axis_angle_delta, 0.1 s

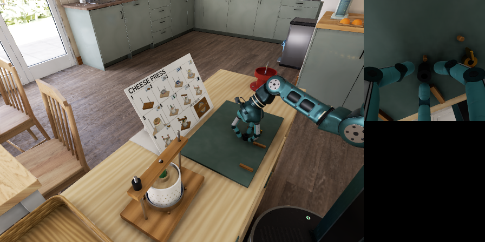R 337 -233 36, 0 0 -100, -100 4 0, 35, tips 0 -26 152, 22 13 152, -23 13 152. Base. Camera 542 436 626, 7 -79 -61, -100 -7 -3

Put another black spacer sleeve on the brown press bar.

position: 0.0 0.0 -0.4; rotation: 0.87 -0.50 0.01 0.2; gripper: 3.6; thumb: 0.0 0.1 0.0; index: 0.0 0.0 0.0; middle: 0.0 0.0 0.0
base: 0.0 0.0 0.0
